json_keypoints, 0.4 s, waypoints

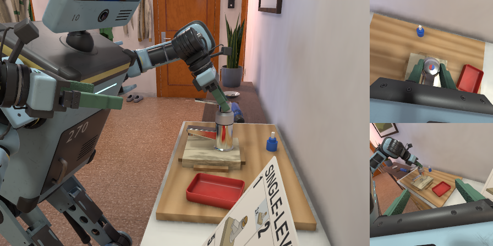R 329 -264 325, 56 78 -29, 81 -58 1, 110. L 492 142 196, 53 8 -84, 16 -99 0, 37. Base. Camera 621 -723 470, -26 90 -36, 96 28 -1
{"right": {"points": [261.9, -356.8, 359.6, 276.5, -225.7, 324.3, 381.9, -301.7, 325.0]}, "left": {"points": [428.8, 132.3, 297.1, 497.0, 114.1, 195.9, 487.7, 170.7, 195.7]}, "base": [0.0, 0.0, 0.000]}

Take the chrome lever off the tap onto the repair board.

{"right": {"points": [261.9, -356.6, 359.6, 276.4, -225.5, 324.4, 381.9, -301.5, 325.1]}, "left": {"points": [428.8, 132.9, 304.6, 496.1, 119.8, 203.3, 488.4, 166.3, 203.2]}, "base": [-0.2, 0.2, 0.000]}
